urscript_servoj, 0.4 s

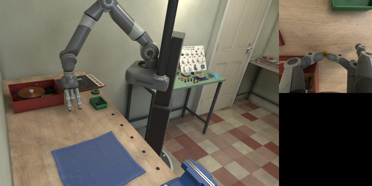R joints -18 42 22 110 -34 37 -92, 461 311 919, -2 3 -100, -75 66 3, 10, tips 0 -19 158, 30 101 174, 0 15 160, -30 100 174. Torso joints 862. Base. Camera -201 1317 1615, 19 -87 -46, -96 -27 12
servoj([-0.3225, 0.7395, 0.3862, 1.9272, -0.5943, 0.6457, -1.5995])
rq_move(238)
set_thumb([0.000, -0.019, 0.158])
set_index([0.030, 0.101, 0.174])
set_middle([0.000, 0.015, 0.160])
set_ring([-0.030, 0.100, 0.174])
set_torso([0.862])
set_base([0.000, 0.000, 0.0000])

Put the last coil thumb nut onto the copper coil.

servoj([-0.2534, 0.6544, 0.4764, 1.8412, -0.5971, 0.8714, -1.8116])
rq_move(255)
set_thumb([0.000, -0.012, 0.155])
set_index([0.030, 0.094, 0.177])
set_middle([0.000, 0.005, 0.155])
set_ring([-0.030, 0.094, 0.176])
set_base([0.000, 0.000, -0.0001])
